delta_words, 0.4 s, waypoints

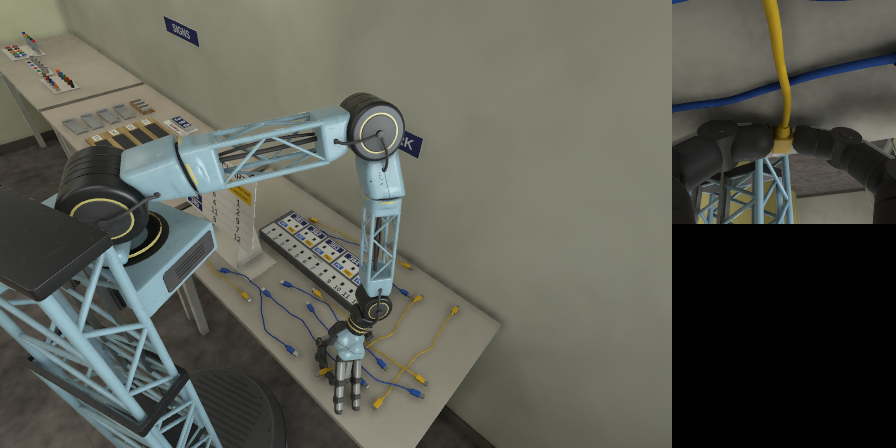R 31 1044 480, -42 85 -32, 48 -10 -87, 12, tips 0 -20 156, 30 122 159, 0 16 160, -30 120 161. Base. Camera 1050, 4 69 73, 100 -6 0

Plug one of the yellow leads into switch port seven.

R left 1 up 23 near 2 tipaway 0 close 12t500510496i500496504m500481489r500498502 B500500500
